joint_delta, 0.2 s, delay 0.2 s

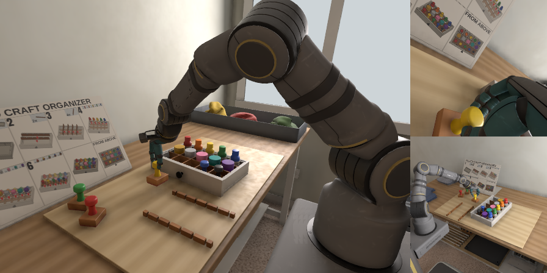R joints -41 44 -52 102 39 19 4, 574 -46 103, 1 0 -100, 86 -51 1, 22, tips 12 23 104, 19 58 105, 3 57 105. Torso joints 506. Base. Camera 117 444 421, 48 -81 -32, -85 -52 4

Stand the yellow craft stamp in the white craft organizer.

R674469541405494568391485t501515496i499488497m500496499 B500500500
